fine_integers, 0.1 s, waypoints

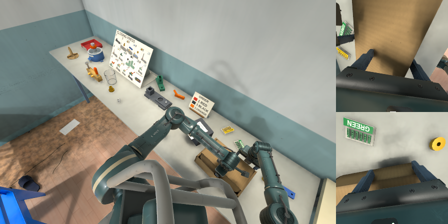R 635 -77 70, 12 0 -99, 1 -100 0, 101. L 486 -11 108, 29 0 -96, -96 1 -29, 93. Base. Camera 46 -2 931, 45 45 -78, 74 -67 4
63543,-7719,7011,-31326,-133,-1878,10053,48596,-1133,10842,-20543,20703,-3065,9283,0,0,0

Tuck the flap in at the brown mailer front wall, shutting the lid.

63600,-7740,7079,-31365,-195,-1995,10050,47803,-1065,10283,-21823,22010,-539,9189,0,-36,-3
